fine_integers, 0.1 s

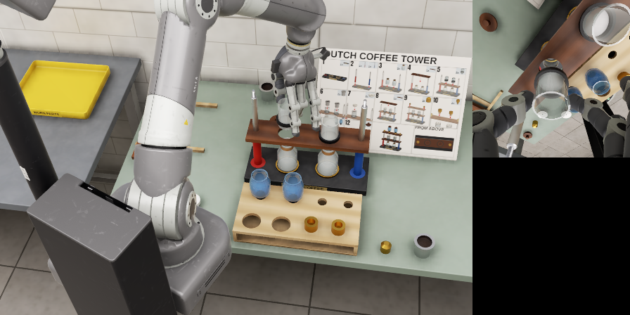R 618 50 268, -15 9 -98, -50 -87 0, 43, tips 0 -34 176, 30 98 175, 0 32 178, -30 98 175. Base. Camera -469 -607 1451, 53 42 -74, 55 -83 -7
61833,5038,26761,-29824,7960,2619,4314,0,-3430,17564,3034,9828,17520,0,3214,17778,-3034,9845,17526,0,0,0

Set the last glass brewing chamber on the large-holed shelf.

61787,5177,25081,-29830,7959,2607,2829,0,-2482,17275,3034,9842,17511,0,1726,17380,-3034,9915,17482,-23,0,0
